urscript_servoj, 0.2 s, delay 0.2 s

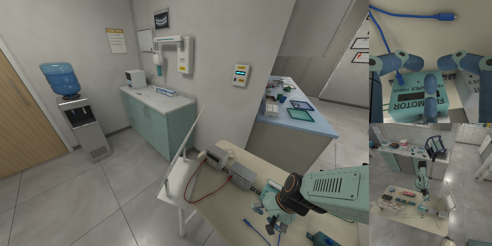R joints 18 -1 138 15 25 -48, 318 -90 948, 19 0 -98, 94 30 18, 21, tips 0 -18 133, 16 9 133, -16 9 133. Torso joints 250. Base. Camera 63 217 1521, 85 7 -52, 8 -100 0
servoj([0.3094, -0.0127, 2.4033, 0.2539, 0.4339, -0.8305])
rq_move(218)
set_thumb([0.000, -0.018, 0.133])
set_index([0.016, 0.009, 0.133])
set_middle([-0.016, 0.009, 0.133])
set_torso([0.250])
set_base([0.000, 0.000, 0.0000])

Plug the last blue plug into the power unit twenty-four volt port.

servoj([0.4100, 0.0677, 2.4574, 0.8399, 0.4719, -1.7806])
rq_move(217)
set_thumb([0.000, -0.019, 0.133])
set_index([0.016, 0.010, 0.133])
set_middle([-0.016, 0.010, 0.133])
